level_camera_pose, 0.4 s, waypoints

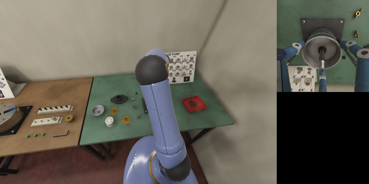R 137 581 521, 0 100 0, -93 0 37, 90, tips 0 -55 147, 45 25 147, -46 26 147. Base. Head -9 49. Camera 1617, 0 75 66, 100 0 0
R534645380500600500407500537090t500500500i500500500m500500500 B500500500 E500500

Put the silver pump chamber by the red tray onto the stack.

R534645380500600500408500538096t500496500i503501500m497502500
